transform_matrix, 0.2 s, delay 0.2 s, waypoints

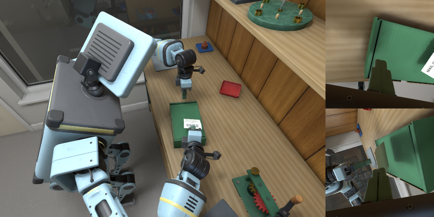R 493 -180 163, 33 86 -40, -15 -37 -92, 0. L 531 34 135, -3 -14 -99, -19 -97 15, 0. Base. Camera 286 -560 816, 14 62 -77, 97 -26 -4
right matrix: 0.933 -0.146 0.329 0.493 -0.360 -0.368 0.857 -0.180 -0.004 -0.918 -0.396 0.163; gripper: 0.000
left matrix: 0.982 -0.186 -0.030 0.531 -0.188 -0.972 -0.142 0.034 -0.003 0.145 -0.989 0.135; gripper: 0.000
base: 0.000 0.000 0.000

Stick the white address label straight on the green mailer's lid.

right matrix: 0.972 -0.078 0.221 0.500 -0.234 -0.345 0.909 -0.125 0.005 -0.935 -0.354 0.158
left matrix: 0.983 -0.180 -0.032 0.530 -0.183 -0.973 -0.144 0.034 -0.005 0.148 -0.989 0.135
